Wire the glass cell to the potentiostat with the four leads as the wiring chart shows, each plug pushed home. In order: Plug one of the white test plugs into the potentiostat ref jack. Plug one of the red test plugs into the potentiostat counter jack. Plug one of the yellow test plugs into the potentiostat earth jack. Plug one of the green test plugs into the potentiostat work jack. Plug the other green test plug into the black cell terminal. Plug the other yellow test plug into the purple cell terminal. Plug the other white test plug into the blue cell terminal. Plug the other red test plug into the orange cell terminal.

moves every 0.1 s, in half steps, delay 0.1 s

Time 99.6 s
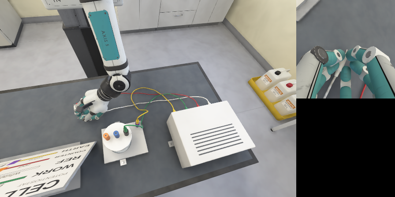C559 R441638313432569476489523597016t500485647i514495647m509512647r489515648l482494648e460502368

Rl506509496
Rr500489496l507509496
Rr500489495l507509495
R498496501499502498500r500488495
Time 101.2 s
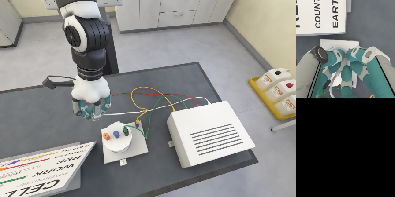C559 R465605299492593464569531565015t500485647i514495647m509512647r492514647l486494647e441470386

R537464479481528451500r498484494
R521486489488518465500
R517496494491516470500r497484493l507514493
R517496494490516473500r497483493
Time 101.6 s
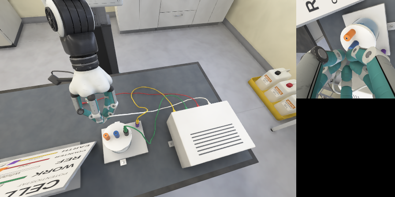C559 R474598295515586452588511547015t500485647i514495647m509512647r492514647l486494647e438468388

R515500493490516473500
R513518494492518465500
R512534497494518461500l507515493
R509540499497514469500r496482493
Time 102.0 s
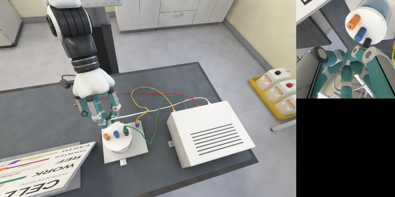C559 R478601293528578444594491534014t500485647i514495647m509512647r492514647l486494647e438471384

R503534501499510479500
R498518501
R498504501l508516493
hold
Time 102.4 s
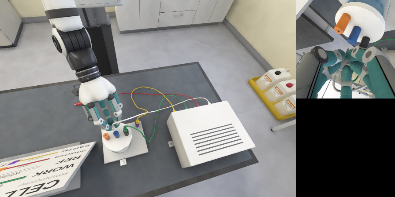C559 R479607292534574442594479528015t500485647i514495647m509512647r492514647l485494647e439474380

Rr496481492l508516492
R497498502
R497500502499500498500l508517492
R497504499497500492500
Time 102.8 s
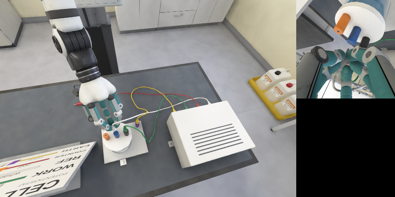C559 R479607292534574442594479528015t500485647i514495647m509512647r492513647l485494647e439474380

R499510498497500488500r496480492
R497512499497500492500
R497510499r495480492l509518492
R498506501
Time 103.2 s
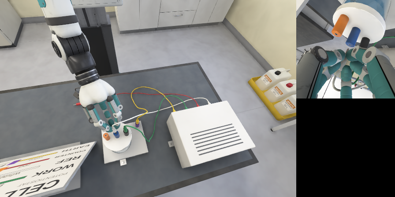C559 R479609292538571441592474529014t500485647i514495647m509512647r492513647l485494647e439477377

R499504503r495479491
R498504504
R497504502l510519491
R496504500
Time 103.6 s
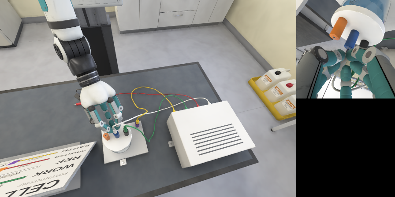C559 R479611292538571441592474529015t500485647i514495647m509512647r491513647l485494647e439477376

R498502501
hold
Rr496479490l510520490
R497500502l511520490
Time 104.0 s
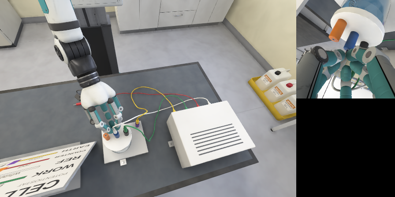C559 R479611292538571440592474529015t500485647i514495647m509512647r491513647l485494647e439478376

hold
Rr496478490
R498500501l511521489
R498502501
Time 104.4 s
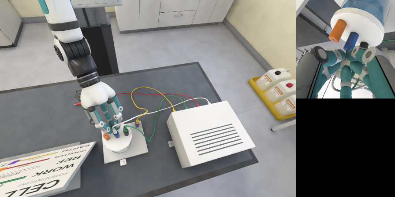C559 R479612292538571440592474529015t500485647i514495647m509512647r491513647l485494647e439478376

R498506501l512521489
R497512502
R497514502r496477490
R497514502
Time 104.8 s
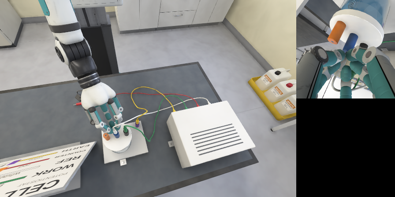C559 R479613292538570440592474529015t500485647i514495647m509512647r491514647l485494647e440479375

R498516504l513521489
R498518504r497476489l513521488
R498516501
hold
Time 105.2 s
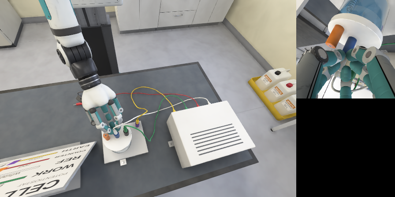C559 R479615292539570440592474529015t500485647i514495647m509512647r490514647l484495647e440480374

Rr498475488l514520487
Rl515520487
Rr498474488
Rt500498500i501500500m501501500r497475488l514520487
R498508504t500495500i505499500m503504500r495478488l510519488
R498506504t500493500i507498500m504505500r493480489l507518488
R496506505r493481489l507517488
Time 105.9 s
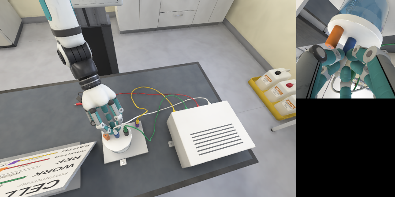C559 R479615292539570440592474529023t500480647i518494646m511516647r488515646l482495646e440480374

R494506509r494482489l507517489
R491504513r495482490
R490502514m501501500r496482491l510516491
R491502515l511515491
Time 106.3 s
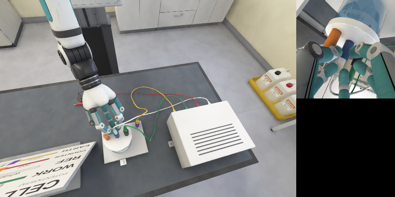C559 R479616293538570440592474529029t500478647i521493647m513517647r483517646l476497646e440480374

R487500517r499481491
R487498520l514514490
R486498523r502479491l515514490
R484498524r503479491l516514490
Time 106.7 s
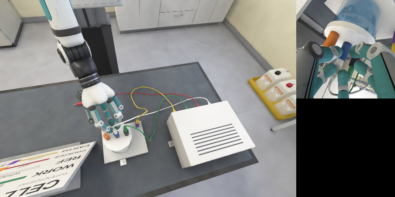C559 R476616297538571441592474529026t500478647i521493647m513518647r484510643l481500643e439479375

R489498516t500498500i502499500m501501500r501501501l500498501
R489498516t500497500i503499500m502502500r501508503l494496503
R487494520r501509503l492495503
R483488525r501508502l494494502
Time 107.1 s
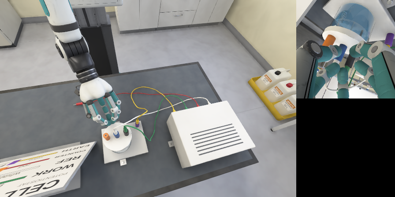C559 R474616301538571441592474529031t500476647i523493647m514519647r486516646l478497645e438478376

R480482529l497496501
R477478535
R478476537l500499500
R486484523r499500500l501500500
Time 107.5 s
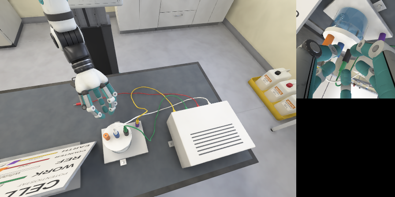C559 R470611308538571440592474529034t500475647i524492647m515520647r486520647l475493646e435472381

R494494509
Rl501500500
hold
R498496501
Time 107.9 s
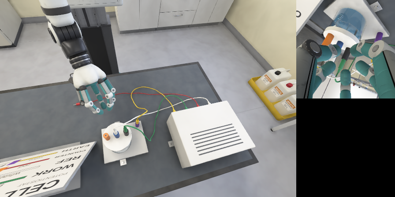C559 R470611308538571441592474529034t500475647i524492647m515520647r485520647l476493646e435472381

R495480503501494509500
R490462506502488522500
R480458513506478539500
R468466517510470550500
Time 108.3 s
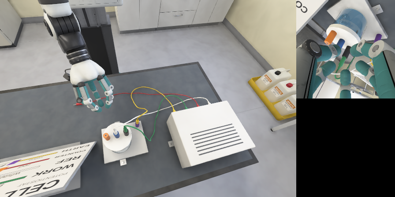C559 R466604310529580447591494540034t500475647i524492647m515520647r485520647l476492646e433466389

R454486521517462560500
R443508526521458567500
R437528528521458567500
R438540529521460564500
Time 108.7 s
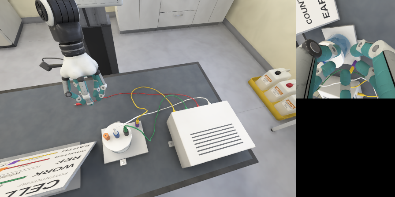C559 R453608316499593464569527568034t500475647i524492647m515520647r485520647l476492646e434463392

R440552528523464563500
R444558528525466562500
R447562528525468560500
R450564529526470557500
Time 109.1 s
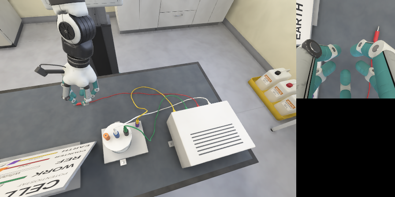C559 R442619322468592475537536585034t500475647i524492647m515520647r485520647l476492646e442472383

R456564528524472553500
R461560524524476549500
R466552521519480542500
R474546519517484534500
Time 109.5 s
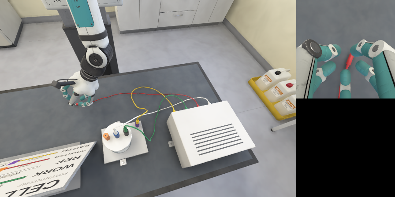C559 R432633327438576482505528596034t500475647i524492647m515520647r485520647l476492646e452488372

R482538513511488526500
R487530510509492518500
R492516505504496510500
hold
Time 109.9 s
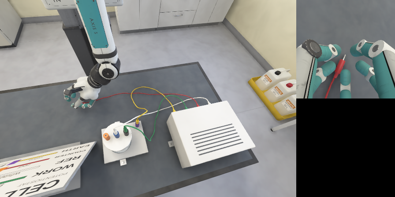C559 R430638328430569482497523597034t500475647i524492647m515520647r485520647l476492646e457498368

R498498501500500500500
hold
hold
R496514512500498500500
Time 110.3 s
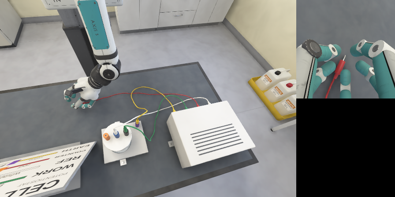C559 R430638329430569482497523597034t500475647i524492647m515520647r485520647l476492646e457498368

R494526520502496499500
R495524515
R496516505
R498512501
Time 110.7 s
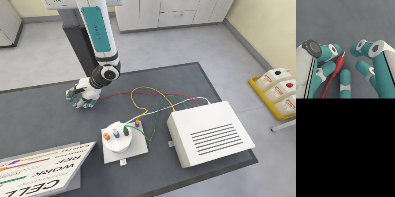C559 R429643331431570482496522598034t500475647i524492647m515520647r485520647l476492646e458502367

R498508501t500503500i498501500m498498500r501499500l501500500
R498506501t500506500i495502500m496496500r503496500l505501500
R497506502m496496500l508502500
R497506502t500506500i495501500m496495500r503496501l504502501
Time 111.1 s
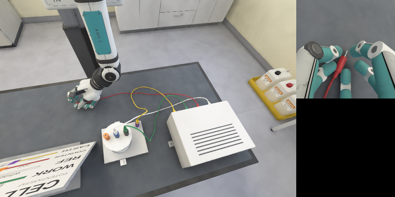C559 R429645331431570482496522598025t500480647i521494647m512517647r488517646l481493646e459503367

R498504501t500505499i495501499m497495499r502496500l504502500
R498504501t500504500i495501500r501496501l503503500
R497506502t500504498i495502498m497495497r501495498l505504498
Rt500506496i491503495m494492495r503492495l509505495
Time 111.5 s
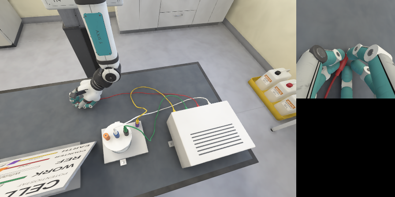C559 R429646331431570482496522598015t500485647i515495646m509512646r493514646l486492646e459504366

R496502500t500499500i499500500m500500501r498498500l500503500
Rt500498501m501502502r497497501l498504501
Rt500498502r496497502
Ri501500501l498505501
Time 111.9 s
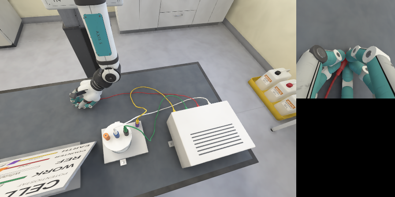C559 R429646331431570482496522598014t500485646i514495646m509511646r494514646l487492646e459504366

Rr495496501l498506501
R497498499
R497494499r494496500l498507501
R498488501r494495499l498507500
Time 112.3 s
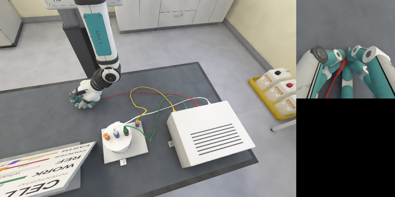C559 R429646331431570482496522598015t500485647i514495647m509512647r492515648l485493648e459504366

R498482501r495494499l499508499
R497474502r496493498
R497468502r498492497l502507497
R498466501r499491497l503507497
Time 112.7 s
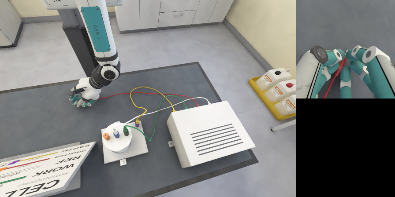C559 R429640331431570482496522598017t500485647i514495647m509512647r488516649l482494649e458499368

R498470501r500491496l504507497
R498482501r500490496l505508497
R498492501r501490496l506508496
Rr501489495
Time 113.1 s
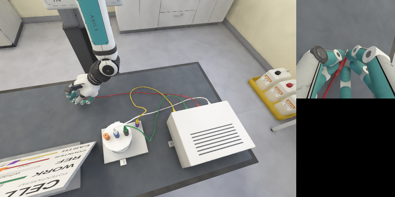C559 R429636331431570481496522598016t500485647i514495647m509512647r489515648l482494648e457496370

Rl507508496
Rr501488495l507509495
Rr501488495l507509495
Rr501488495
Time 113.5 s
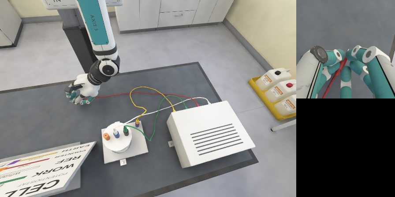C559 R429636331431570482496522598015t500485647i514495647m509512647r491514647l484494647e457496370

Rr501488495l507510495
Rr500487495
hold
Rl506511496
R499492498498500497500l506512495
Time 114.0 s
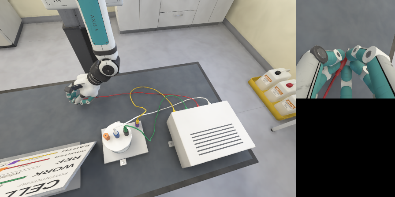C559 R429636331431570482496522598015t500485647i514495647m509512647r492514647l485493647e457496370

R507478493493502485500r499486494
R518464484487504472500
R531454474483506461500l506513495
R542448465478506453500
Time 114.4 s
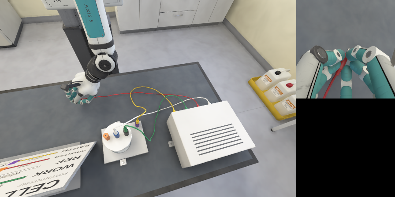C559 R433631328441578478502528596015t500485647i514495647m509512647r492514647l486493647e451485375

R551442457476506447500r499485494
R555438452476506442500
R555436449475504440500l507514495
R556436446479502440500l507514494
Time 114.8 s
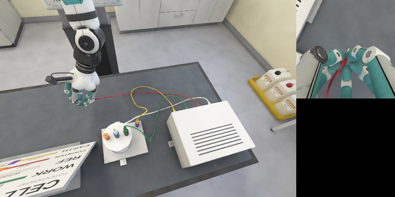C559 R448617316481590462523542588015t500485647i514495647m509512647r492514647l485494647e441471385

R557434443484502437500r498484493
R549440446488502444500l507515494
R530462465496502463500l506515494
R514482482501500478500
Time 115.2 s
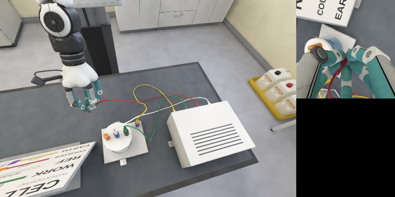C559 R459606306513588455539537584015t500485647i514495647m509512647r492514647l486494647e433466388

R508486486504498483500r498483493
R508486486505500485500l506516493
R507486484506500487500
R508486486505500485500r497483492
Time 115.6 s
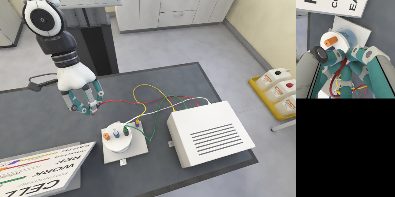C559 R462603303524587457543530585014t500485647i514495647m509512647r492514647l486494647e431466387

R508486486502500485500r497482492l506517493
R508488486502500485500
R510488475510500478500
R516490454522500463500
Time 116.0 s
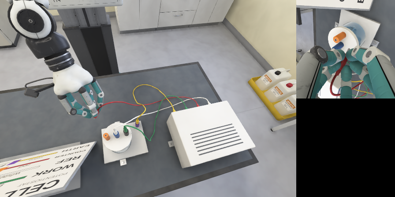C559 R465601299534585460546522586014t500485647i514495647m509512647r492513647l485494647e429468385

R514502447531500455500r497481492
R506516454530500458500l507518493
R500524467524500466500
R498528482514500477500
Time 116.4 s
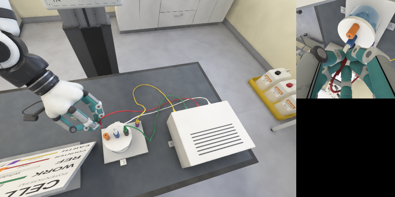C559 R468603289559578478548488587014t500485647i514495647m509512647r492513647l485494647e424480370

R500524493509500487500
Rr496480492l508518492
hold
hold
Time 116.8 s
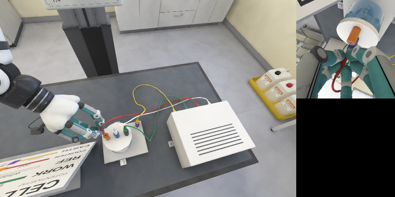C559 R469607287565574483547479586014t500485647i514495647m509512647r492513647l484495647e423485367

Rl509518491
Rr496479491
hold
hold
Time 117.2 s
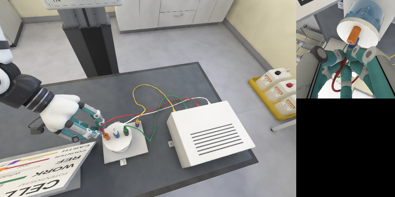C559 R469607287565574483547479586014t500485647i514495647m509512647r492513647l485495647e423485367

hold
R498504501503500493500l510519490
R500510500505500490500r495478490
R500514500505500492500
R498512501
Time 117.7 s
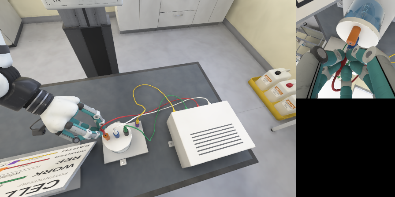C559 R469609287568571485546474585014t500485647i514495647m509512647r492513647l485495647e422488365

R498506501l510519490
R499504503
R499504503
R498504504r495477490l511520489
